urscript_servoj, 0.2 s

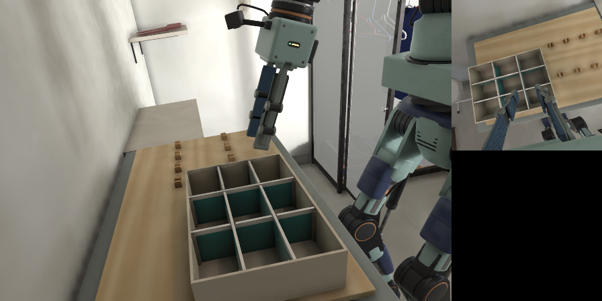R joints -28 22 -14 115 -6 26 29, 536 106 997, 33 -5 -94, -15 -99 0, 44. Torso joints 394. Base. Camera 709 569 1213, -20 -87 -44, -95 29 -13
servoj([-0.4917, 0.3894, -0.2498, 1.9993, -0.0970, 0.4568, 0.5043])
rq_move(174)
set_torso([0.394])
set_base([0.000, 0.000, 0.0000])

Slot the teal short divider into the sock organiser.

servoj([-0.5282, 0.2805, -0.2758, 2.0791, -0.1318, 0.4932, 0.5314])
